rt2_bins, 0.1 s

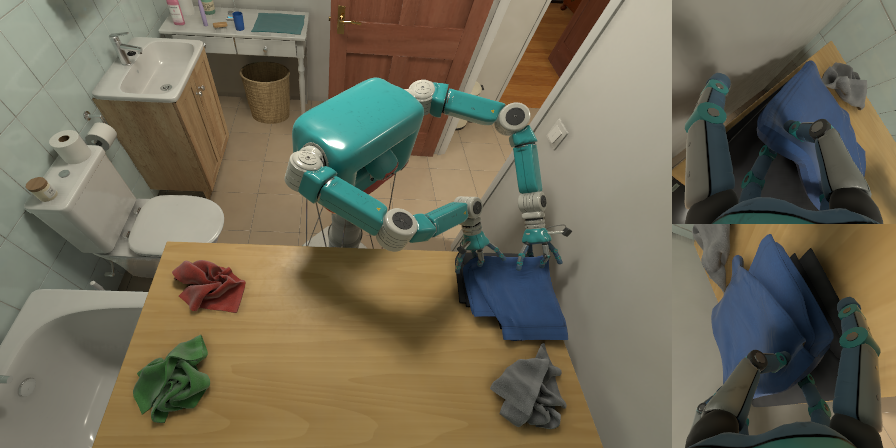R 564 49 923, 65 -12 -75, -56 60 -58, 2, tips 0 2 119, 75 0 122, 0 17 119, -77 0 122. L 703 204 921, 69 -45 -57, 46 -33 82, 2, tips 0 9 122, 76 0 122, 0 -7 117, -76 0 122. Base. Camera 571 -684 1881, -39 41 -82, 69 73 4

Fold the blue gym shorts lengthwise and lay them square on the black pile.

0 128 124 128 128 129 127 255 128 128 128 128 128 128 128 128 128 128 128 128 129 123 128 128 128 126 255 128 128 128 128 128 128 128 128 128 128 128 128 128 127 131
